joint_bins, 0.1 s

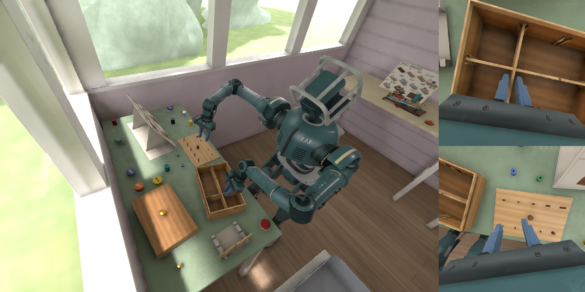R joints 107 82 -103 115 -88 81 11, 412 -371 153, 20 8 -98, 38 -92 0, 40. L joints 89 12 -104 103 -117 73 85, 447 -34 53, 37 -8 -93, -22 -98 0, 15. Torso joints 371. Base. Camera 827 399 949, -41 -59 -70, -86 51 8

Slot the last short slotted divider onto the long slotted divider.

128 128 128 128 128 128 128 93 132 130 132 130 134 132 126 35 128 128 128 128
